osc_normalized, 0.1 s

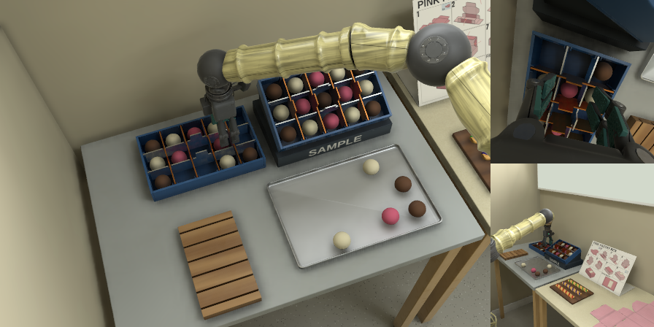R 965 -140 952, 0 0 -100, -89 46 0, 66. Base. Camera 289 387 2100, 41 -35 -84, -72 -69 -6

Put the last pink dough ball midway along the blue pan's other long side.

[-0.061, -0.011, 0.080, -0.001, -0.001, 0.026, 0.07, 0.000, 0.000, 0.000]
